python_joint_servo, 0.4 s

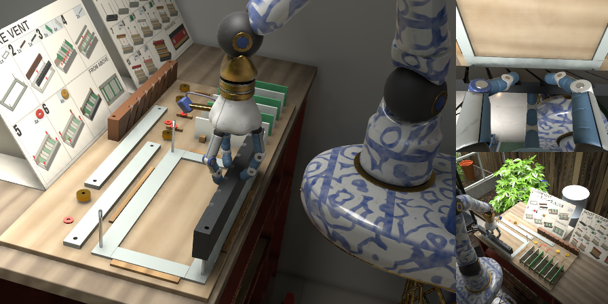R joints -58 13 -30 125 12 46 139, 346 186 120, -5 1 -100, -47 -88 1, 42, tips 0 -33 147, 27 17 146, -19 11 149. Torso joints 537. Camera 147 1092 707, 19 -84 -51, -96 -28 9
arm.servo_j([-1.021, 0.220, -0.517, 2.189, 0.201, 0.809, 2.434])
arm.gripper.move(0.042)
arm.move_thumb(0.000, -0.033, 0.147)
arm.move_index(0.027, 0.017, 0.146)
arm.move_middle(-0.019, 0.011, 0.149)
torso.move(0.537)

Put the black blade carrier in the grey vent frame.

arm.servo_j([-0.983, 0.301, -0.486, 2.225, 0.274, 0.703, 2.364])
arm.gripper.move(0.027)
arm.move_thumb(0.000, -0.031, 0.146)
arm.move_index(0.022, 0.018, 0.145)
arm.move_middle(-0.007, 0.004, 0.143)
